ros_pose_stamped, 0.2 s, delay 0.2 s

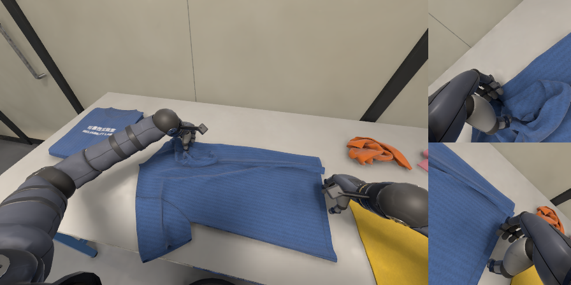R 441 -270 869, 0 0 -100, 100 1 0, 47, tips 15 16 124, 21 78 125, 4 78 125, -12 79 121, -28 81 110. L 585 215 859, 0 0 -100, -100 0 0, 40, tips 15 -19 124, 21 -75 125, 4 -74 125, -12 -75 122, -28 -77 109. Base. Head 12 45. Camera 130 17 1357, 69 15 -71, 21 -98 0
right_pose: {position: {x: 0.4408, y: -0.2701, z: 0.8694}, orientation: {x: -0.704, y: -0.710, z: 0.001, w: 0.000}}
right_gripper: {position: 0.0473}
right_thumb: {thumb_x: 0.0145, thumb_y: 0.0159, thumb_z: 0.1243}
right_index: {index_x: 0.0212, index_y: 0.0782, index_z: 0.1255}
right_middle: {middle_x: 0.0039, middle_y: 0.0782, middle_z: 0.1253}
right_ring: {ring_x: -0.0124, ring_y: 0.0787, ring_z: 0.1215}
right_little: {little_x: -0.0279, little_y: 0.0808, little_z: 0.1095}
left_pose: {position: {x: 0.5846, y: 0.2153, z: 0.8586}, orientation: {x: 0.708, y: -0.706, z: 0.000, w: 0.002}}
left_gripper: {position: 0.0403}
left_thumb: {thumb_x: 0.0150, thumb_y: -0.0191, thumb_z: 0.1243}
left_index: {index_x: 0.0210, index_y: -0.0746, index_z: 0.1250}
left_middle: {middle_x: 0.0044, middle_y: -0.0742, middle_z: 0.1250}
left_ring: {ring_x: -0.0123, ring_y: -0.0753, ring_z: 0.1218}
left_little: {little_x: -0.0276, little_y: -0.0773, little_z: 0.1091}
base: {forward: 0.0000, left: 0.0000, turn_left: 0.000}
head: {pan: 0.210, tilt: 0.784}

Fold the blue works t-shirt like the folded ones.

right_pose: {position: {x: 0.4407, y: -0.2699, z: 0.8694}, orientation: {x: -0.704, y: -0.710, z: 0.001, w: 0.000}}
right_gripper: {position: 0.0474}
right_thumb: {thumb_x: 0.0147, thumb_y: 0.0157, thumb_z: 0.1243}
right_index: {index_x: 0.0212, index_y: 0.0784, index_z: 0.1255}
right_middle: {middle_x: 0.0039, middle_y: 0.0783, middle_z: 0.1253}
right_ring: {ring_x: -0.0124, ring_y: 0.0789, ring_z: 0.1215}
right_little: {little_x: -0.0278, little_y: 0.0810, little_z: 0.1095}
left_pose: {position: {x: 0.5885, y: 0.2090, z: 0.8276}, orientation: {x: 0.708, y: -0.706, z: 0.000, w: 0.001}}
left_gripper: {position: 0.0406}
left_thumb: {thumb_x: 0.0151, thumb_y: -0.0187, thumb_z: 0.1242}
left_index: {index_x: 0.0210, index_y: -0.0751, index_z: 0.1251}
left_middle: {middle_x: 0.0044, middle_y: -0.0750, middle_z: 0.1251}
left_ring: {ring_x: -0.0124, ring_y: -0.0757, ring_z: 0.1211}
left_little: {little_x: -0.0275, little_y: -0.0779, little_z: 0.1091}
base: {forward: 0.0001, left: 0.0000, turn_left: 0.000}
